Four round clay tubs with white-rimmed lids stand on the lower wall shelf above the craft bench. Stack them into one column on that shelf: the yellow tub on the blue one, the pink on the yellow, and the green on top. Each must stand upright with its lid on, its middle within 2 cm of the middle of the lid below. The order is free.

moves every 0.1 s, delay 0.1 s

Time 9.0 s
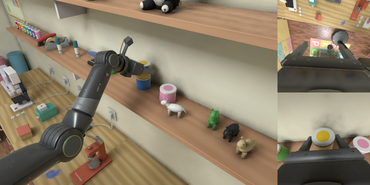C536 R504600428561549562571500430093e442606334 L289572448500600500577500436110e260530381

hold
R500498497
hold
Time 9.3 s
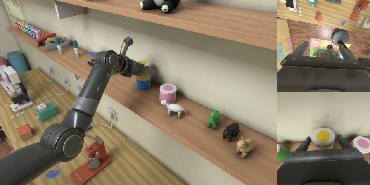C536 R504600428561549562571500430093e442606334 L289572448500600500577500436110e260530381

hold
hold
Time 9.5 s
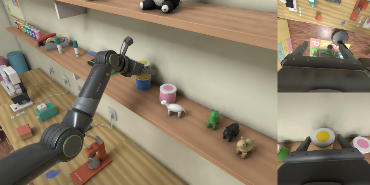C536 R504599428561549562571500430093e442606334 L289572448500600500577500436110e260530381

R495500492
R489500486
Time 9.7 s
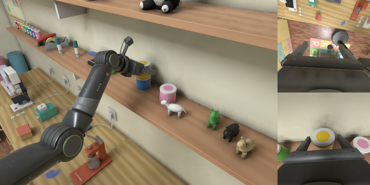C536 R503599427561548562571500430093e442607333 L289572448500600500577500436110e260530381

R483500480500503500500
R481500474500506500500
